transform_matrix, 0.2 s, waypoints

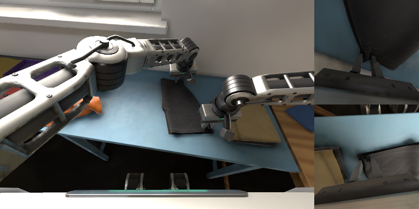R 318 -198 804, 5 -1 -100, -4 100 -2, 24. L 570 -115 806, 31 -5 -95, -4 100 -7, 24. Base. Head 0 54. Camera 113 0 1229, 58 0 -81, 0 -100 0
right matrix: -0.998 -0.038 0.046 0.318 -0.039 0.999 -0.014 -0.198 -0.045 -0.016 -0.999 0.804; gripper: 0.024
left matrix: -0.949 -0.036 0.314 0.570 -0.056 0.997 -0.053 -0.115 -0.311 -0.068 -0.948 0.806; gripper: 0.024
base: 0.000 0.000 0.000
head: -0.001 0.949

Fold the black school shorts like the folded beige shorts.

right matrix: -0.998 -0.038 0.053 0.318 -0.042 0.996 -0.075 -0.219 -0.050 -0.077 -0.996 0.806
left matrix: -0.945 -0.035 0.325 0.570 -0.081 0.989 -0.127 -0.133 -0.317 -0.146 -0.937 0.806
